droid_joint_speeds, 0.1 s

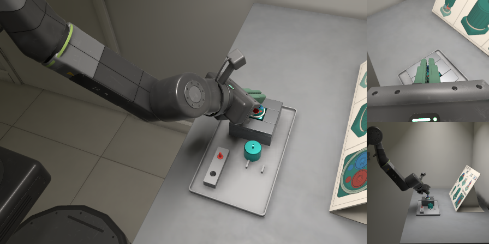R joints 62 47 95 -66 -27 -136, 429 -561 95, 69 -42 -58, -52 -86 0, 4. Torso joints 454. Camera -68 -671 671, 53 32 -79, 40 -91 -10

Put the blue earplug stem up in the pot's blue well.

[-0.02, 0.05, 0.01, 0.12, -0.02, -0.12, 1.00, 0.000]
